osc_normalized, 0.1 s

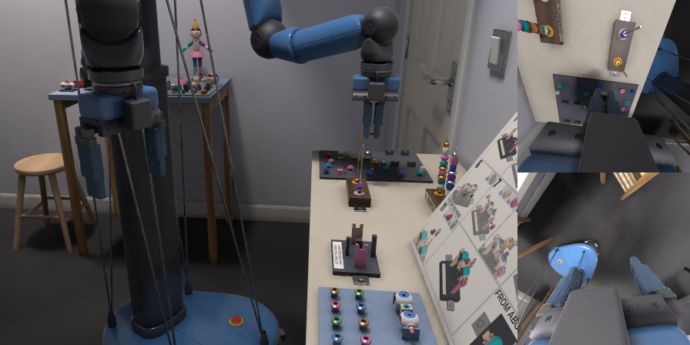R 373 -410 167, 0 0 -100, 0 -100 0, 94. L 489 153 124, 0 0 -100, -89 -46 0, 11. Base. Camera 887 -777 403, -57 74 -36, 80 61 -1

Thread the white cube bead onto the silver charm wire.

[0.000, 0.000, 0.000, 0.000, 0.000, 0.000, -1.00, 0.037, -0.118, 0.066, -0.007, 0.006, 0.019, 1.00, 0.000, 0.000, 0.000]
